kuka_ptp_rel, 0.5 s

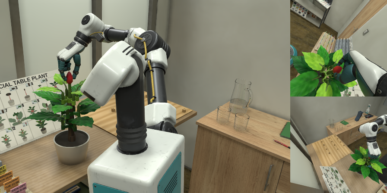R joints -23 134 60 -2 80 92, 510 -408 380, 1 0 -100, 48 88 1, 11, tips 13 29 124, 17 66 125, 7 45 69, -10 41 62, -22 40 56. Torso joints 273. Base. Camera -237 531 823, 37 -84 -40, -90 -43 6

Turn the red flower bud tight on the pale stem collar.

GRIP(16.1)
SET_thumb({thumb_x -9.1, thumb_y -14.6, thumb_z 2.7})
SET_index({index_x 3.0, index_y 14.0, index_z 3.0})
